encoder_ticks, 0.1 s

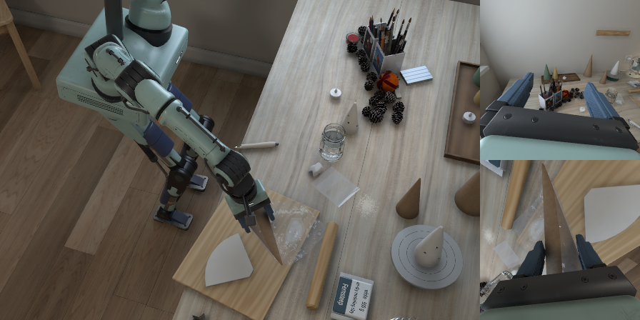R joints 37 36 16 62 -16 55 -154, 471 -477 112, 27 3 -96, -74 -63 -23, 58. L joints 20 -25 -9 136 109 44 28, 341 303 386, 97 -21 -8, -22 -96 -16, 94. Torso joints 280. Camera 676 -1213 1435, -19 55 -81, 95 30 -2
2466,2454,2229,2749,1863,2670,296,58,2272,1766,1940,3597,3288,2546,2367,94,280

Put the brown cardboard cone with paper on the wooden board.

2486,2504,2224,2718,1873,2684,292,55,2272,1766,1940,3597,3288,2546,2368,94,280
